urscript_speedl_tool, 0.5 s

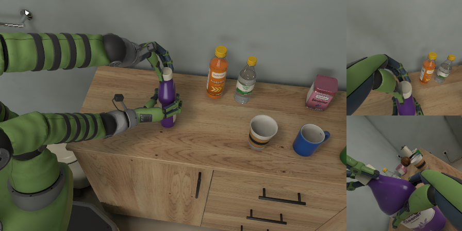R -27 840 693, 40 26 88, 91 -1 -41, 63, tips 16 3 148, 24 79 145, 7 82 145. L -23 719 682, 50 87 -4, -7 0 -100, 26, tips -7 -26 145, 27 -64 145, 6 -71 146. Camera 966, 0 81 58, 100 0 0

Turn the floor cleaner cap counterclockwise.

speedl(in_tool([0.000, 0.000, 0.000, 0.00, 0.00, 0.00]), a=5) # right
rq_move(152) # right
set_thumb([0.000, 0.000, 0.000]) # right
set_index([0.000, 0.000, 0.000]) # right
set_middle([0.000, 0.000, 0.000]) # right
speedl(in_tool([0.000, 0.000, 0.000, 0.00, 0.00, 0.00]), a=5) # left
rq_move(192) # left
set_thumb([-0.033, 0.087, 0.009]) # left
set_index([0.016, -0.069, 0.034]) # left
set_middle([0.002, -0.051, 0.021]) # left
